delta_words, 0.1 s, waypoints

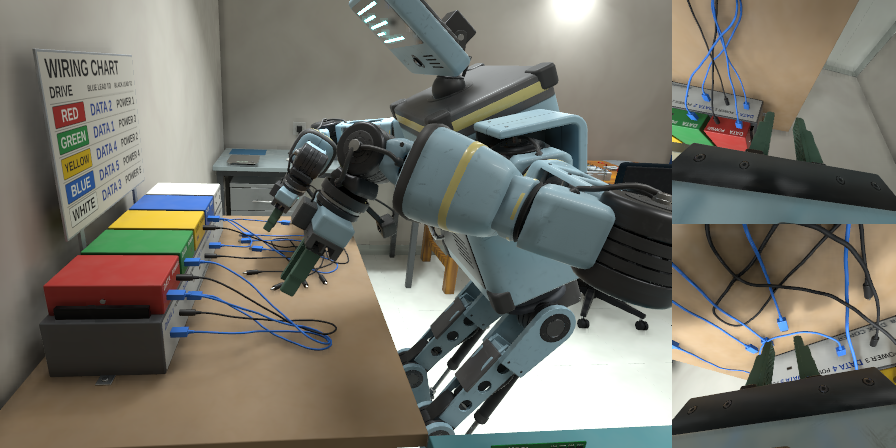R -157 406 1110, -49 87 7, -15 0 -99, 28. L -51 285 555, -49 87 -6, 10 -1 -99, 28. Base. Camera 1288, 2 34 94, 100 -5 0

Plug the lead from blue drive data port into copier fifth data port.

R left 23 down 38 away 4 ccw 1 L down 1 away 1 B500500500
